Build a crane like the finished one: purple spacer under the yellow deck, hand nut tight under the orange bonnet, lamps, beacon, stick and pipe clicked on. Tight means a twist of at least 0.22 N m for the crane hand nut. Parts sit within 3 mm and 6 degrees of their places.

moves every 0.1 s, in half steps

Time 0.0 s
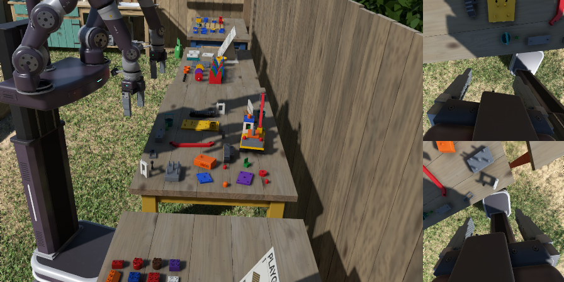C528 R432650594500600500470500405094e397534585 L438656728500600500469500405094e413540701

R499498499500500500460 L499498499
R507506502500500500460
R524520508500500500460
R538544514500500500477
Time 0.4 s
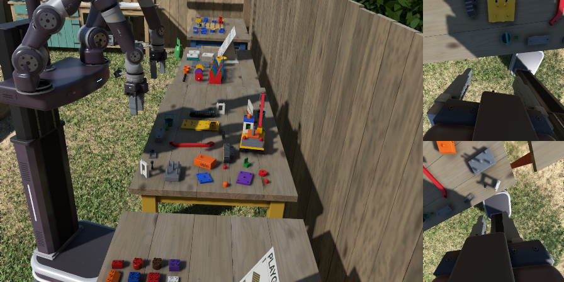C528 R436654596500600500470500405031e399536586 L438656728500600500469500405094e413540701

R545568515
R542584515
R535596514
R527602511
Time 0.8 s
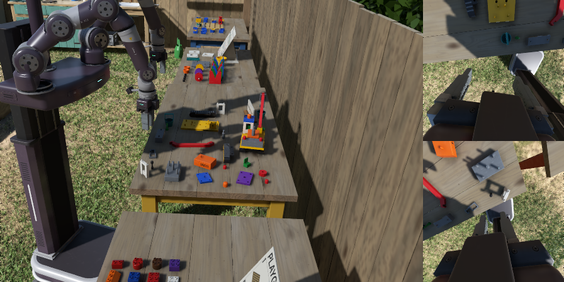C528 R445673599499600499470499405031e412552590 L438656728500600500469500405094e413540701

R517604506
R511602503
R507596502 L496498498
R501582501
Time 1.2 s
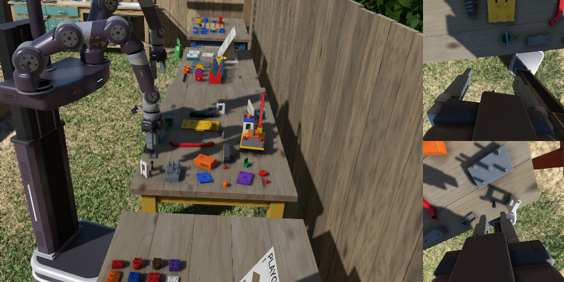C528 R448695600499600499470499405031e421572593 L438656728500600500469500405094e413540701

R500562500
R499536499
hold
R496500498
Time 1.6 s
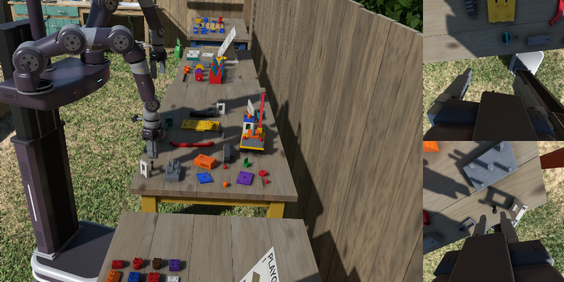C528 R448702600500600500470500405031e423580594 L438656728500600500469500405094e413540701

hold
hold
hold
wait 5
R492516497
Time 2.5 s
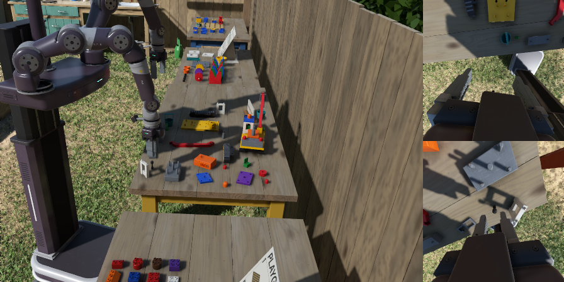C528 R448702600500600500470500405031e423580594 L438656728500600500469500405094e413540701

R489534497500502500500
R490542498
R493544498
R496538498501500499500
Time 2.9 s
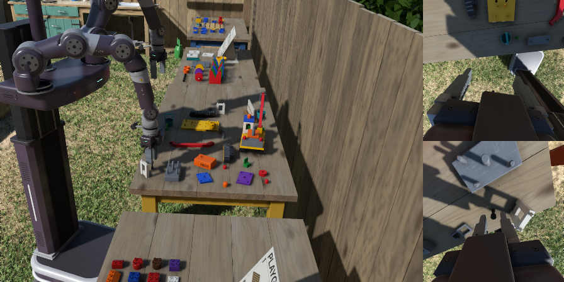C528 R447712600500600500469500405031e424588594 L438656728500600500469500405094e413540701

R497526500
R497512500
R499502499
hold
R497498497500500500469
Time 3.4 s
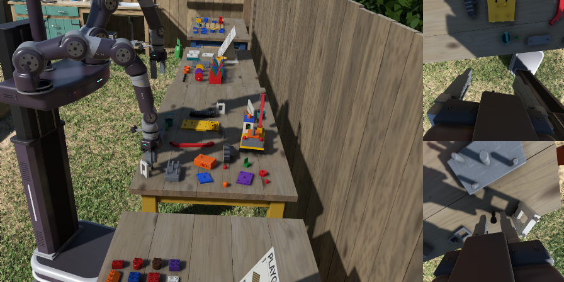C528 R447715600500600500469500405031e424592594 L438656728500600500469500405094e413540701

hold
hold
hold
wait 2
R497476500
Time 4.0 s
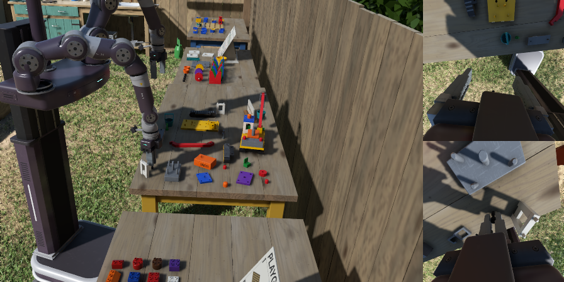C528 R447715600500600500469500405012e424592594 L438656728500600500469500405094e413540701

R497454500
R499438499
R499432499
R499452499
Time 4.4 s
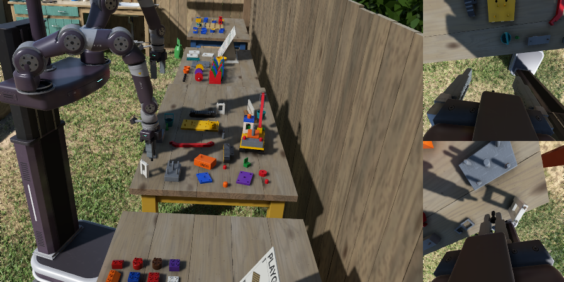C528 R447703600501600500469500405013e422580593 L438656728500600500469500405094e413540701

R499478499
R499492499
hold
hold
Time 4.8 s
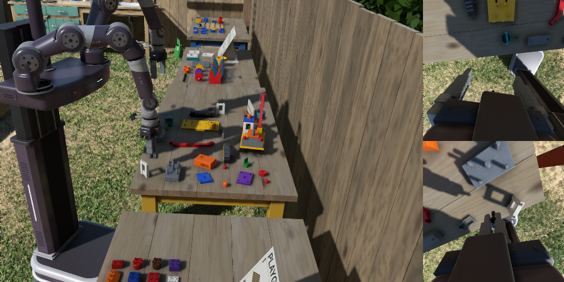C528 R447700600500600500469500405012e422577593 L438656728500600500469500405094e413540701

hold
B501503504
B505513515
B509527529
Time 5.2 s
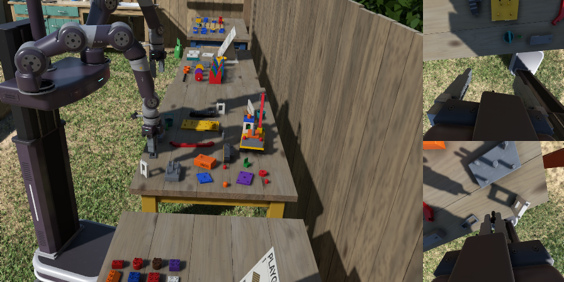C528 R449700605500600501472501404012e424577597 L436655733500600500472500404094e413540704

B513539542
B515547551
B516552556
B516551555
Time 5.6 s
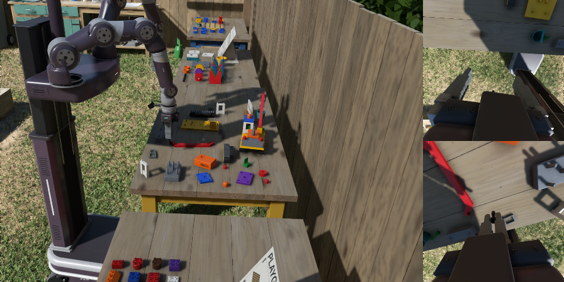C528 R464700641500600500487500401012e438578625 L431657766499600500487500401094e411540730

B514545549
B511535539
B508522525
B504509511
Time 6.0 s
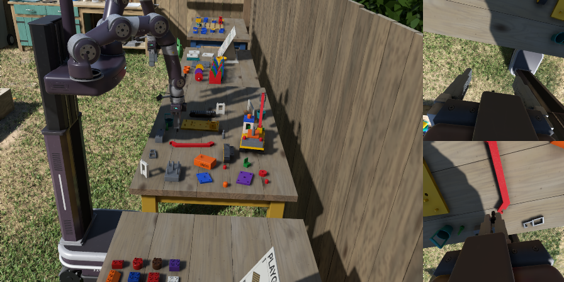C528 R469700665500600500498500400012e447577650 L423657785500600499498499400094e407539750

B506505507
B516509513
B528516524
B538523533
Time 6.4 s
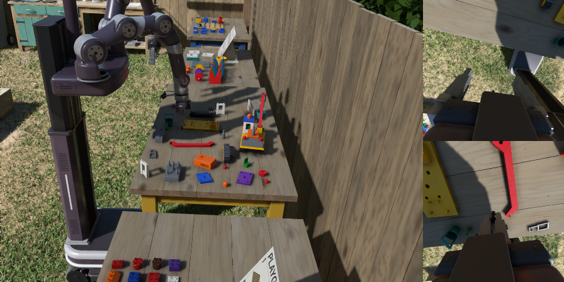C528 R476699673501600501503501400012e454577657 L424655791500600500503500400094e410540756

B545528539
B550532543
B551533545
B550532544
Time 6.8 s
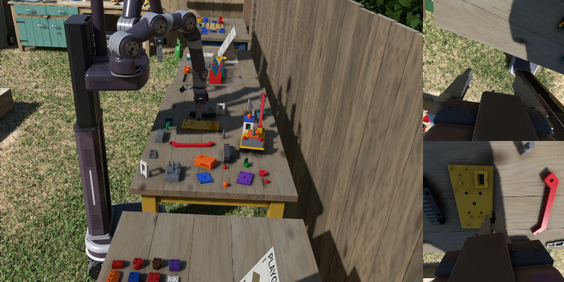C528 R496700703500600500516500401012e474578682 L429657813500600500516500401094e418540775

B545528540
B539524534
B530519527
B520512518
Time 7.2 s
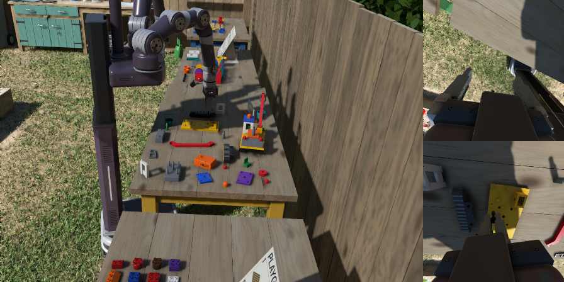C528 R506700725500600500526500403012e488577704 L429657828500600499526500403094e422540790

B509505508
hold
hold
hold
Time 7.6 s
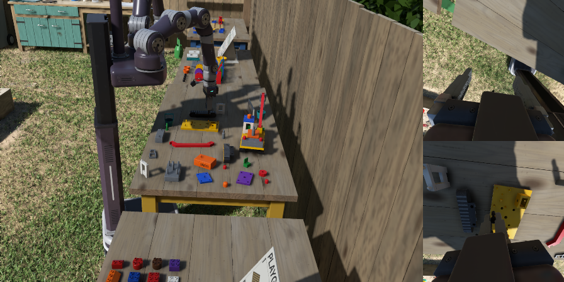C528 R506700725500600500526500404012e490577707 L428656828500600500526500404094e422539791

hold
hold
hold
hold
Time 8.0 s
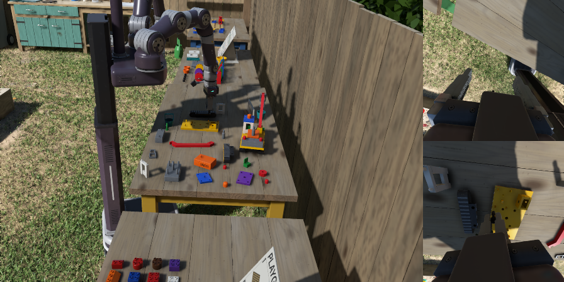C528 R507700726500600500527500404012e490578707 L429657829500600500526500404094e423540792

hold
hold
R499480499
R503464497500498500500
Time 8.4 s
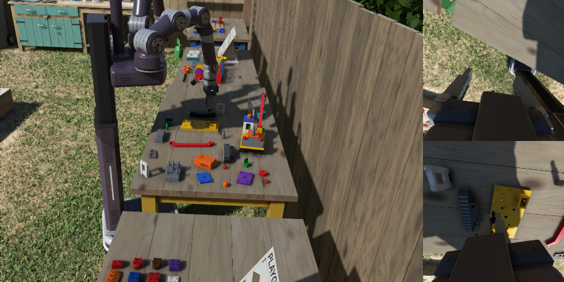C528 R507697726500600500527500404012e490576707 L429656828500600500526500404094e423540792

R520470481500490500500
R539492466500484500500
R541524464500480500500
R532548473500478500500
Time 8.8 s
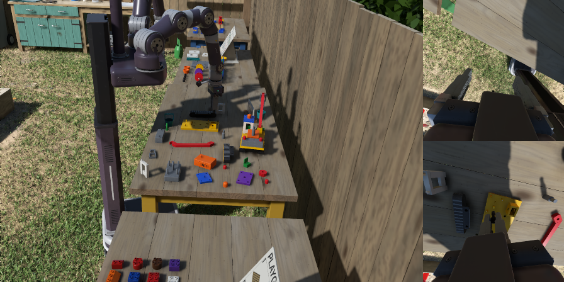C528 R514699720499600500539500408012e494575702 L429656828500600500526500404094e423540792

R517550484501486499500
R504540493500494497500
R499520499
R499504499
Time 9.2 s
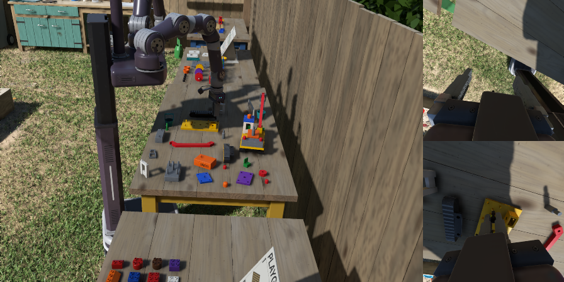C528 R516706719500600500543500410012e497583702 L429656829500600500526500404094e423540792

hold
hold
hold
hold
hold
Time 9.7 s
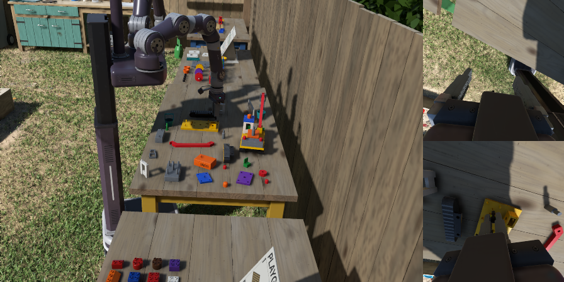C528 R516706719500600500543500410012e497583702 L429656828500600500526500404094e423540792

R499508501501498501500
R498516504
R499516501
R500510500500500500500
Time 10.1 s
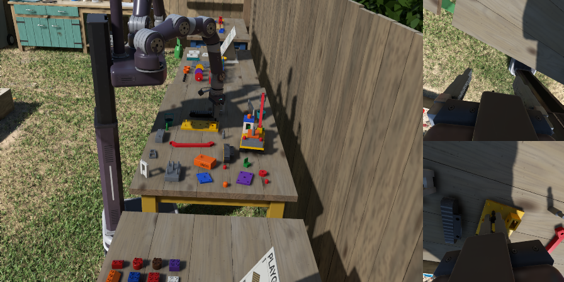C528 R516709720500600500544500410012e497586702 L429656828500600500526500404094e423540792

R499504499
hold
hold
hold
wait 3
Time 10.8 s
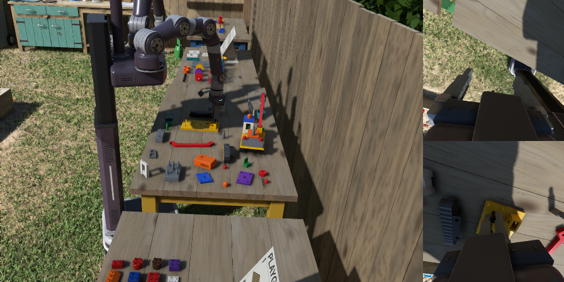C528 R516709720499600500544500410012e497587702 L429656828500600500526500404094e423540792

R500502497
R500506497
R500508497
R500510497
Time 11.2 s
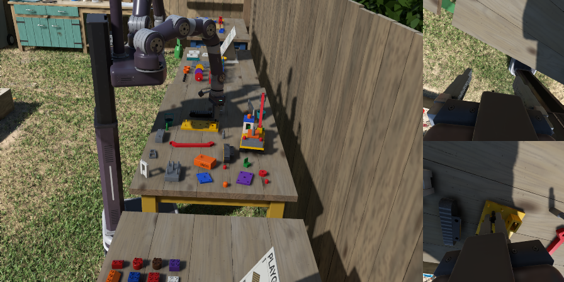C528 R516710720499600500544500410012e497588702 L429656828500600500526500404094e423540792

R500512497
hold
hold
hold
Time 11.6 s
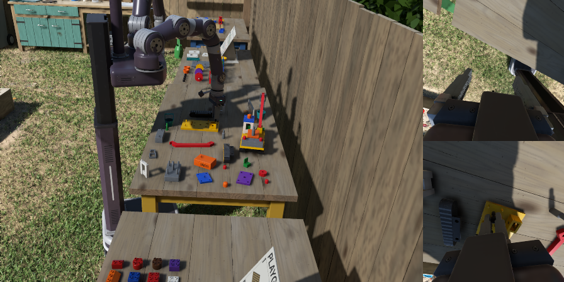C528 R516710720500600500544500410012e497588702 L429656828500600500526500404094e423540792

R497504497
R496496496
hold
R499496499
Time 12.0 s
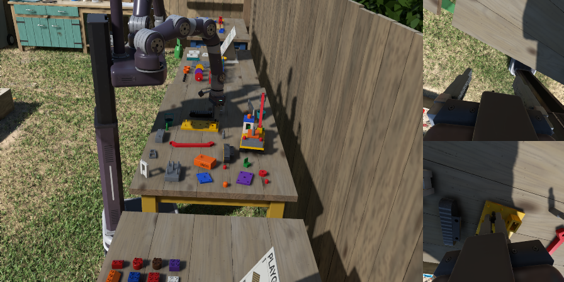C528 R516710720499600500544500410012e497587702 L429656829500600500526500404094e423540792

hold
hold
hold
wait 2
R500500497
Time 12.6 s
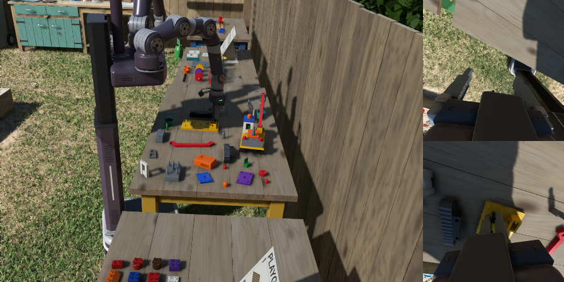C528 R516710720499600500544500410012e497587702 L429656828500600500526500404094e423540792

R501504499500500497500
R501506499
R499508499
R499510499
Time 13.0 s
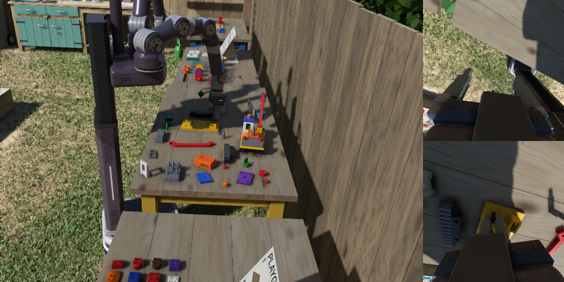C528 R516710720501600500544500410012e497588703 L429656828500600500526500404094e423540792

hold
hold
R497502497
R496496496
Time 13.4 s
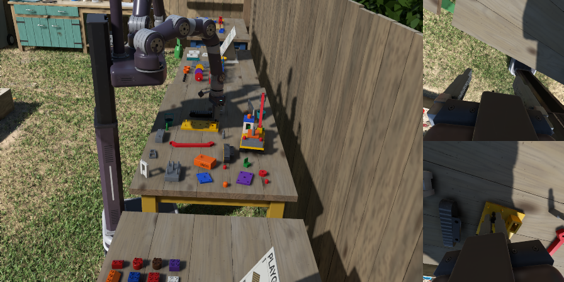C528 R516710720501600500544500410012e497588703 L429656828500600500526500404094e423540792

R496494496
R497494497
hold
hold
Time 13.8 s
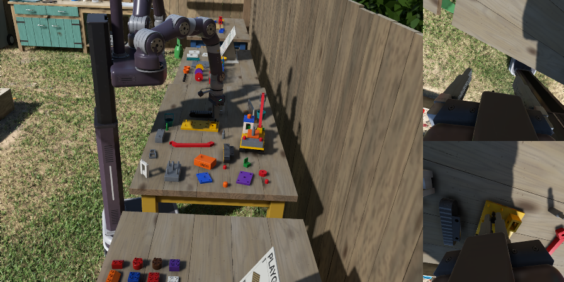C528 R516709720501600500544500410012e497587703 L429656828500600500526500404094e423540792

hold
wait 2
R497502497
R496504498
R496508498
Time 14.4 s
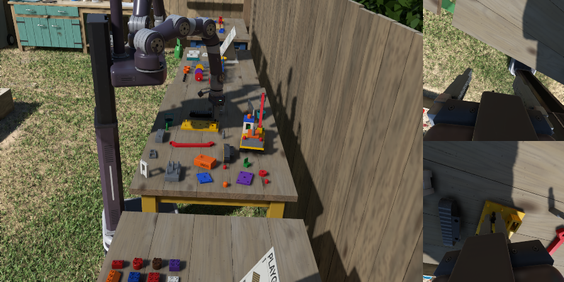C528 R516710720501600500544500410012e497588703 L429656828500600500526500404094e423540792

R499508499
hold
hold
R500492497
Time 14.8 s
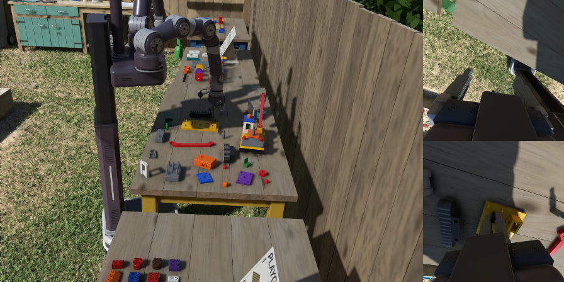C528 R516711720501600500544500410012e497588703 L429656828500600500526500404094e423540792

R500478497
R501464499
R500456497
R497460497
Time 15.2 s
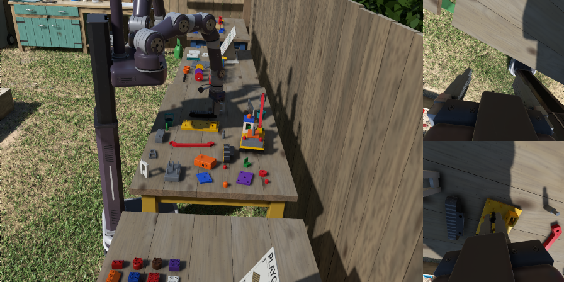C528 R516703720501600500544500410012e496582702 L429656828500600500526500404094e423540792

R497468497
R499482499
hold
hold
hold
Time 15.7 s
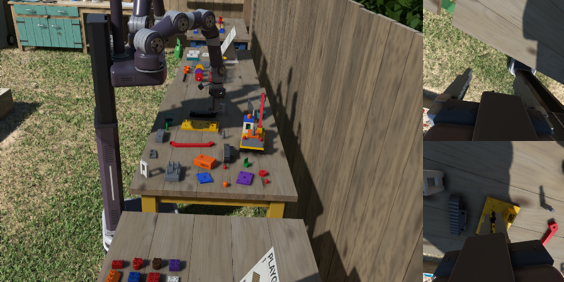C528 R516700720501600500544500410012e496578702 L429656828500600500526500404094e423540792

hold
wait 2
R500514497
R500530497
R500534497501500501500
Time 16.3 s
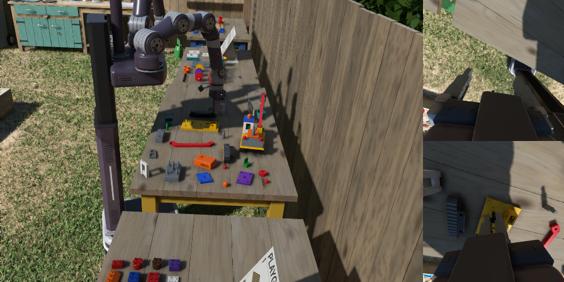C528 R516704720500600500544500410012e496582702 L429656828500600500526500404094e423540792

R500530497
R499522499
R499514499
R499508499
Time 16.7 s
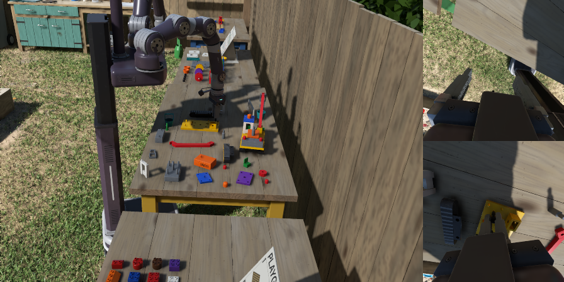C528 R516709720500600500544500410012e497587702 L429656828500600500526500404094e423540792

hold
hold
hold
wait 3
R497502497
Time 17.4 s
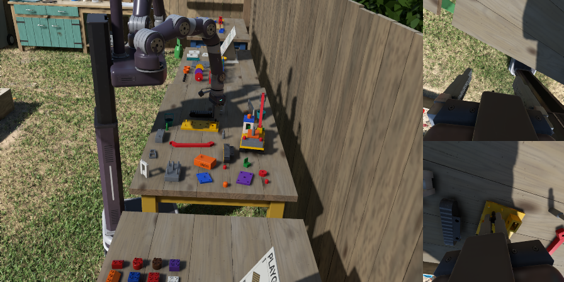C528 R516710720500600500544500410012e497587702 L429656828500600500526500404094e423540792

R496504498
R496506498
R499508499
hold
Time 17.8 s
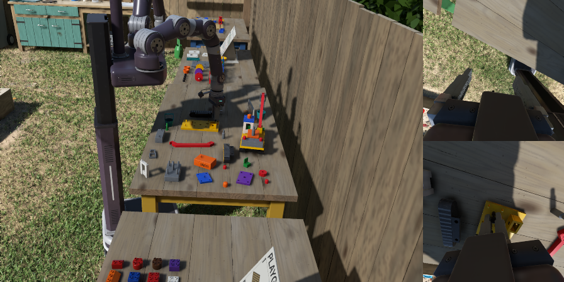C528 R516711720500600500544500410012e497589702 L429656828500600500526500404094e423540792

hold
hold
R499508496
R499514496
R499518496
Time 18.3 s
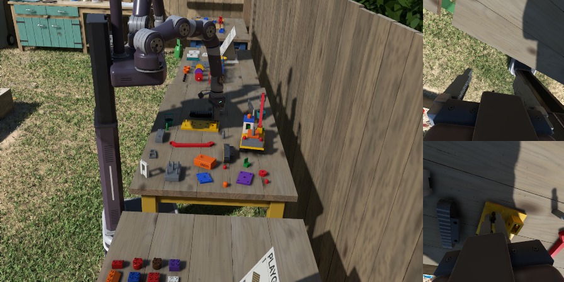C528 R516712720500600501544501410012e497590702 L429656828500600500526500404094e423540792

R499518496499500499500
R499522496
R499528496
hold
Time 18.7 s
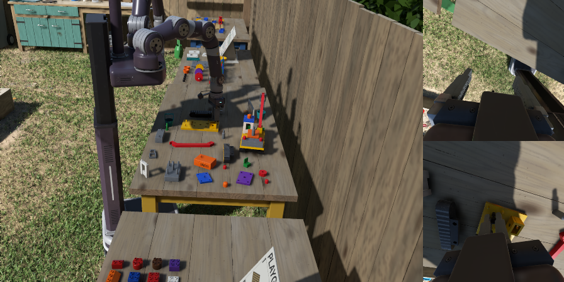C528 R516713720501600500544500410013e497591703 L428656828500600500526500404094e423540792

hold
hold
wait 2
R499512496
R499504496
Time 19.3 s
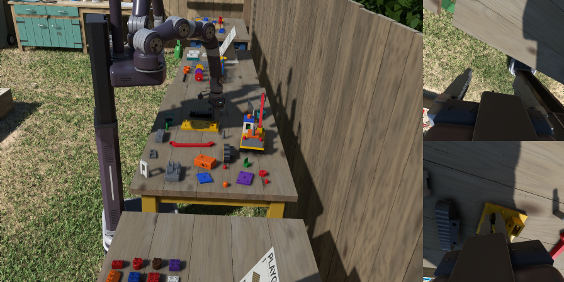C528 R516713720501600500544500410012e497591703 L428656828500600500526500404094e423540792

R499496496
R499490496
R499488496
hold
